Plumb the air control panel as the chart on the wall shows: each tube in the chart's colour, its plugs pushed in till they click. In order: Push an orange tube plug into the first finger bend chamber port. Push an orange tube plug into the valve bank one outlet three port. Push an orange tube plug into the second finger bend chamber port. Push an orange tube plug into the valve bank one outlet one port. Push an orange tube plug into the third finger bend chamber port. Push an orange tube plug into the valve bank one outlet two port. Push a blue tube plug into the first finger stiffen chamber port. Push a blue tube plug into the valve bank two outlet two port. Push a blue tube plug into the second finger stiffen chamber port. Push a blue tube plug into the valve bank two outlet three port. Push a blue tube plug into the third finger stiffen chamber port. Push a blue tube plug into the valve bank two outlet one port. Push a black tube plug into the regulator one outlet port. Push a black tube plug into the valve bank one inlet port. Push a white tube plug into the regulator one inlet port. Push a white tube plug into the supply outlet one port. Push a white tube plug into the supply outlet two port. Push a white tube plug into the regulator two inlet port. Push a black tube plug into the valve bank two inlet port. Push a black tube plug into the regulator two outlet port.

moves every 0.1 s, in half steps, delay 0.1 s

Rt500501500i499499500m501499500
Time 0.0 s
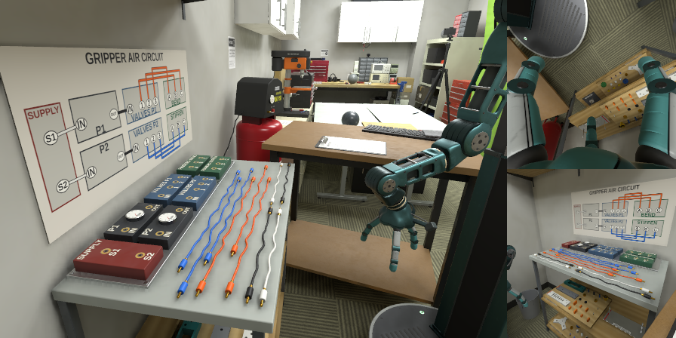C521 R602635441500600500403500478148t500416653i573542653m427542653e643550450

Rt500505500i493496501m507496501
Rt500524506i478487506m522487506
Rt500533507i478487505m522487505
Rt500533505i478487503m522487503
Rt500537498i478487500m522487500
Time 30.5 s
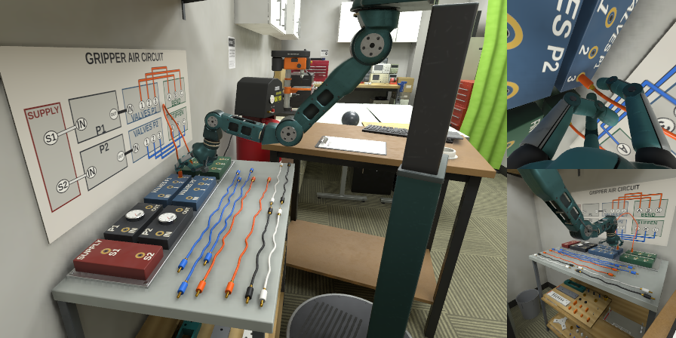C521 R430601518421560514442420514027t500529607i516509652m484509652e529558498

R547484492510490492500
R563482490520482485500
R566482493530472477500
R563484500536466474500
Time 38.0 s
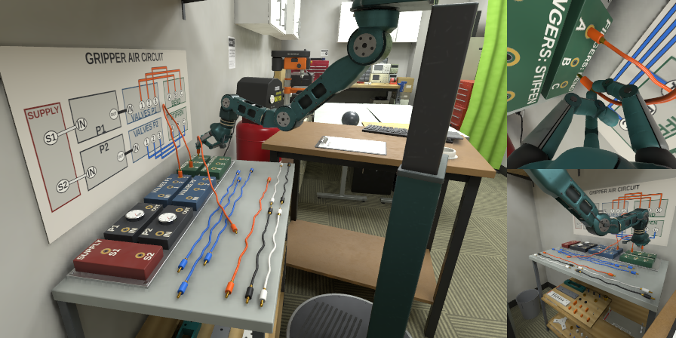C521 R440593562421560514441420511018t500529606i509505650m490506651e530550520

R496506499
hold
hold
R501500498
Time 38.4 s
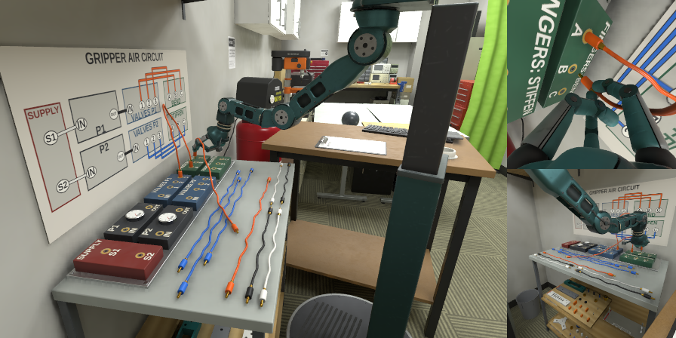C521 R437595561421559515442420512018t500529606i509505650m490506651e528549520

R501500498498500499500
hold
hold
hold
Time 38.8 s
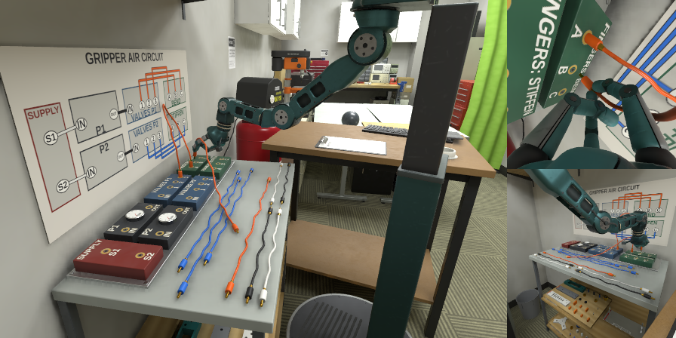C521 R437595561421560514441420513018t500529606i509505650m490506651e528549520

R499502502496502492500
R497506500491502484500
R497506500491504481500
R497508500491504481500
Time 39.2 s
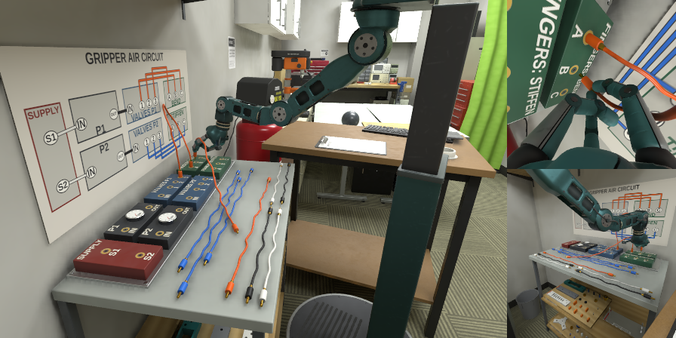C521 R437596561425564513437423515018t500529606i509505650m490506651e526545521

R500508500494502488500
R500510500
R503514500
R500512500
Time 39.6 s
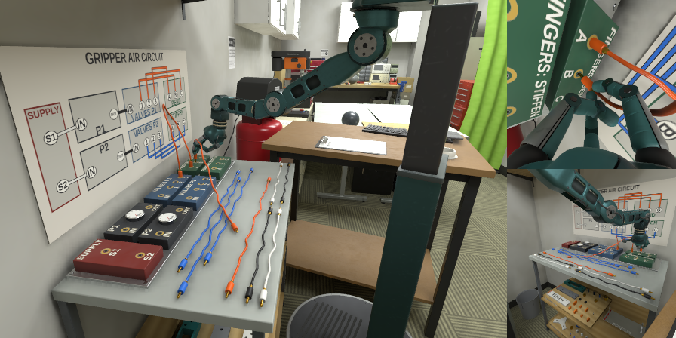C521 R437598561431571511431430520018t500529606i509505650m490506651e521538523

R500514500
R501516498
hold
hold
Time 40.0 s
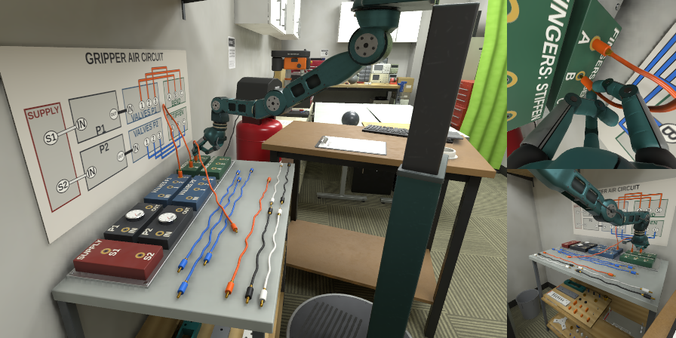C521 R437600561430571512432429519018t500529606i509505650m490506650e521538523

hold
hold
hold
R501512498
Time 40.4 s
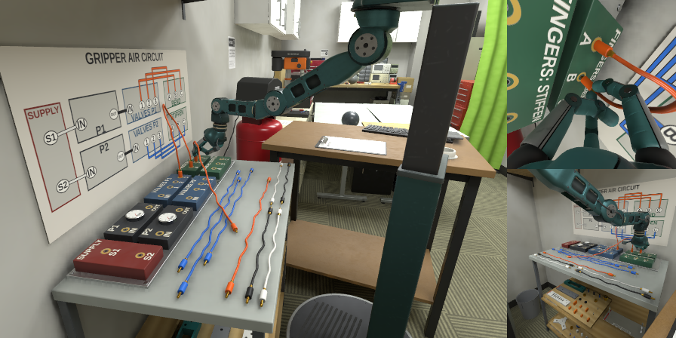C521 R437600561430571512432429519018t500529606i509505650m490506651e521538523

R501520498
R501526498
R504534498
R504540498t500500501
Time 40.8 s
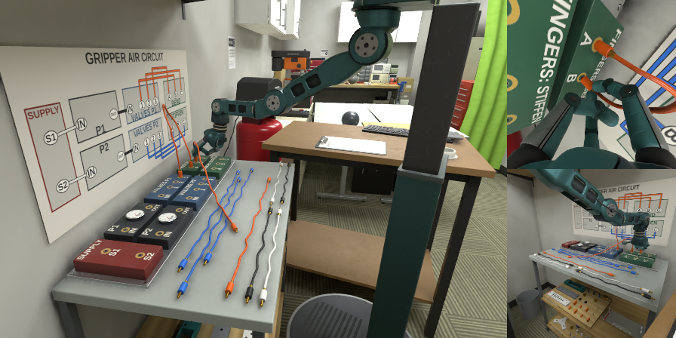C521 R437601561429570512433428519018t500529606i509505650m490506650e520537524

R504542498
R502534497t500500499
R502530497t500500498
R502512497
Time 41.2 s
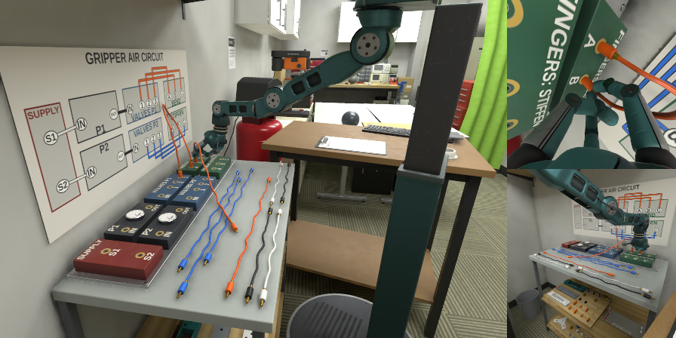C521 R437602561429569512433428519018t500529606i510506649m490506649e520536524

R502494497
R501492498
hold
R501494498
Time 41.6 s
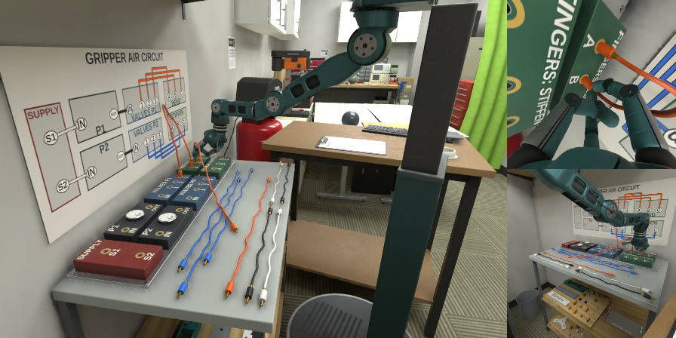C521 R437602561431571511431430520018t500529605i510505650m490506650e521538523

hold
Rt500500502i494496496m507496496
Ri509505499m491505499
Rt500500499
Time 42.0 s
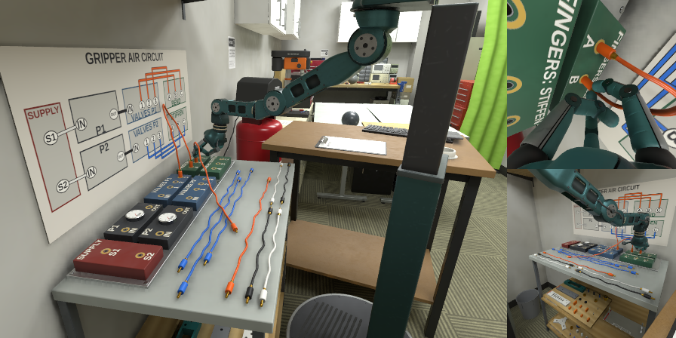C521 R437602561431571511431430520018t500529605i509505650m490506651e521538523

Ri509505498m491505498
Rt500500499i505503501m495503501
Ri500500503m500500502
Rt500500501i497499503m503499503
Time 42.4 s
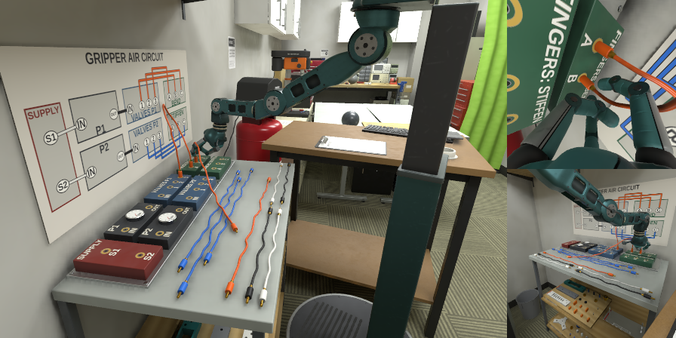C521 R437601561430571511432430519031t500529604i518510648m481511649e521538523

Rt500500501i497498502
Rt500500501i498499501
Rt500500501
Rm501499501
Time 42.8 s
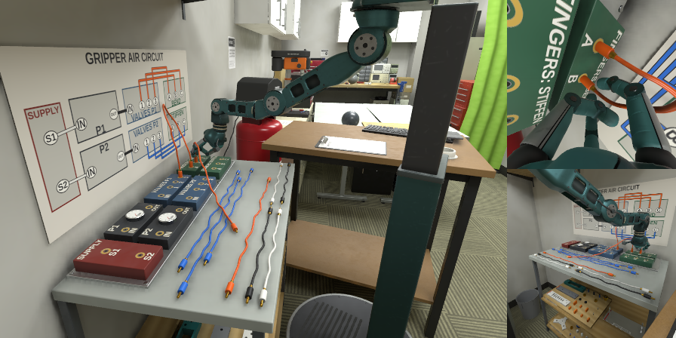C521 R437601561430571511432430520028t500530606i516509652m484509652e521538523

hold
hold
R504500501
R523494499499502502500
R548486494496504502500
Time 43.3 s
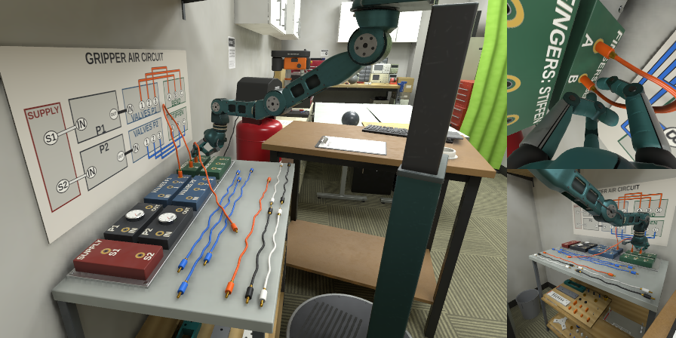C521 R438601561431571511431430520027t500530606i516509652m485509653e523541523

R570484480490508503500
R582484470485512507500
R586488453480518511500
R583494431471524514500
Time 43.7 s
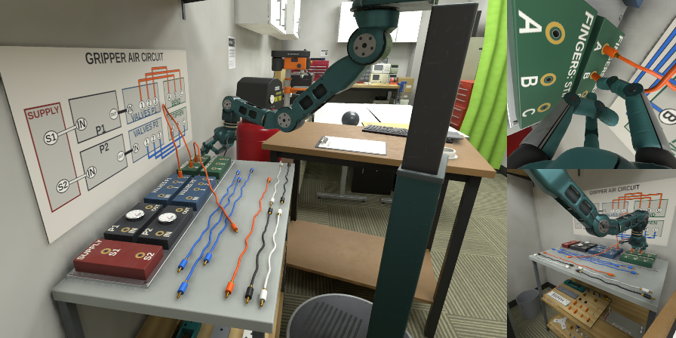C521 R453598557429569511436429530027t500530606i516509652m485509653e538558517

R573498407466528513500
R557500391466530510500
R544502382465528505500
R535502380464526499500
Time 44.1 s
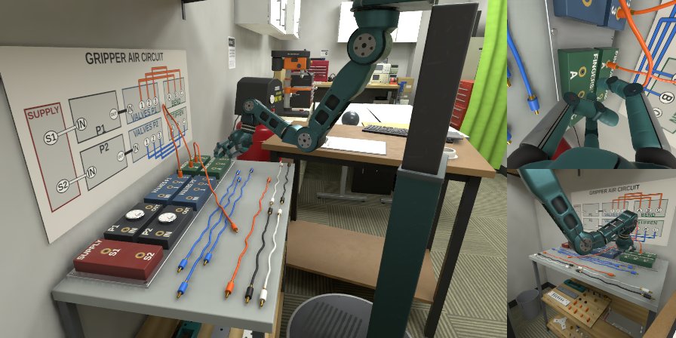C521 R465597540426566511449433554027t500530606i516509652m485509653e550568507

R530504380465524495500
R529508379464524489500
R528508380460520484500
R526510382456516479500
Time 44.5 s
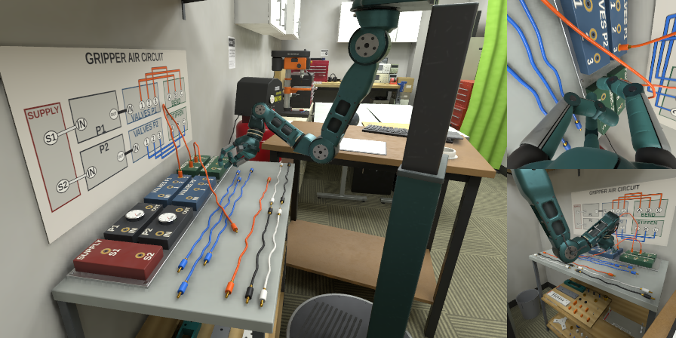C521 R473598512431572507460455580027t500530606i516509652m485509653e561574495

R523510387455512473500
R518510391456510469500
R512508399456506465500
R509506404458502463500
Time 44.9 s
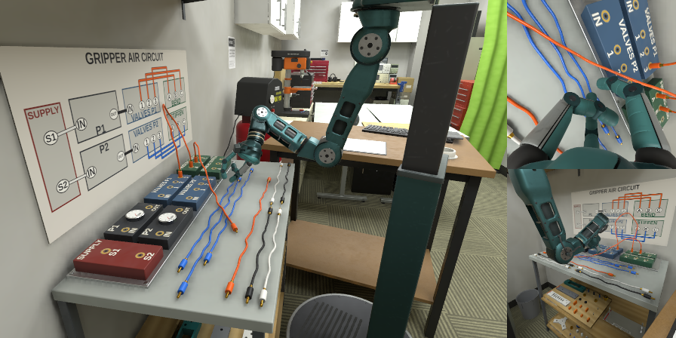C521 R478600490445583491463485591027t500529606i516509652m485509653e561575492

R507504410460498462500
R504502415461494461500
R503500419463492459500
R504500425464492460500
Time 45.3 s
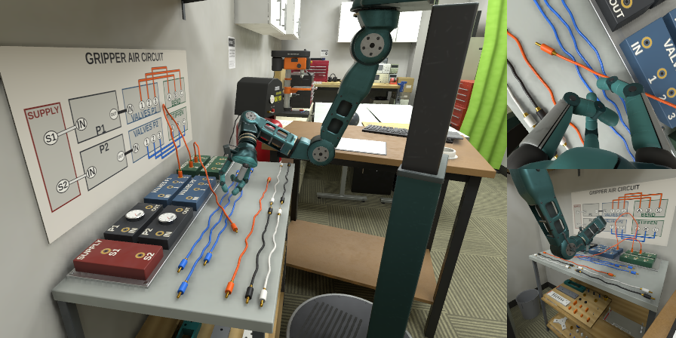C521 R481601468473589463463526589027t500530606i516509652m485509653e551571492

R505504430466492462500
R505508437471492465500
R505516447476494471500
R505524462485496482500
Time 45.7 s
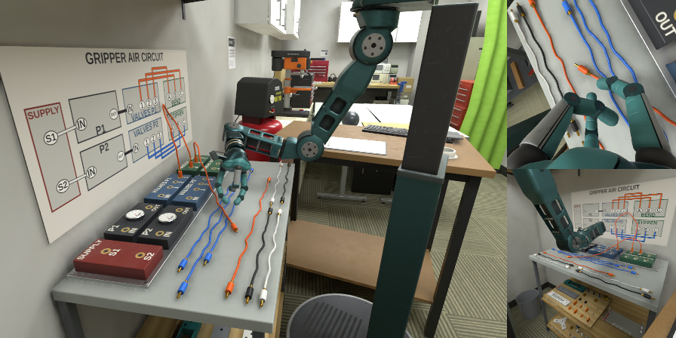C521 R482602455497583445469552580027t500529606i516509652m485509653e544568491

R506524477491498491500
R502514490
hold
hold
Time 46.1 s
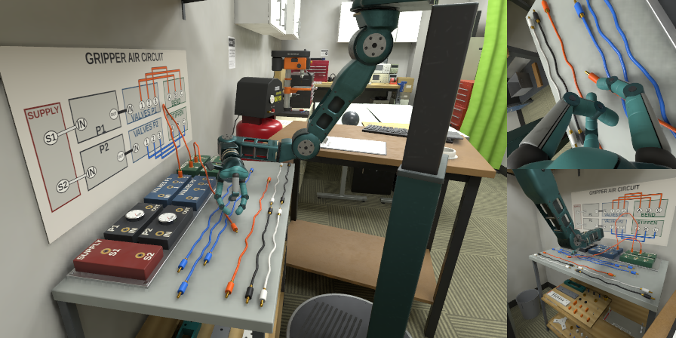C521 R484606449505579438472560575027t500530606i516509652m485509653e541567490

R500514497505498503500
R499528492507498505500
R498532489505500503500
R499528492
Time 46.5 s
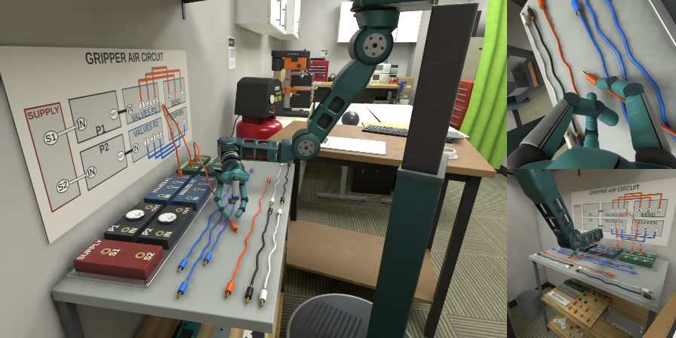C521 R483610448504580441470558576027t500530606i516509652m485509653e541567489

R499524494
R498520499
hold
hold
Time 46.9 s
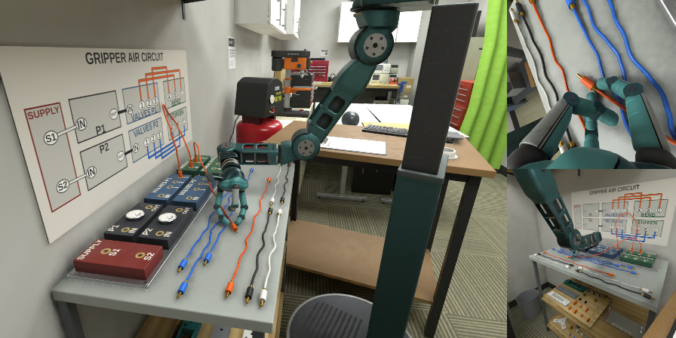C521 R483614447504581441471557577026t500530606i516509652m485508652e541567489

R500504500m497501500
Rm496502501
Rm495503501
Ri484491492m498501501
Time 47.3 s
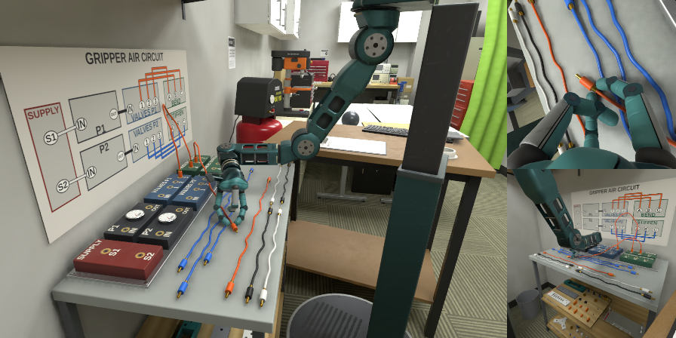C521 R483614447503581441470557577026t500530606i515509652m485508652e540567489

Ri483490491m515491493
Ri483490490m517490490
Ri486492490
Ri483490486m514492491
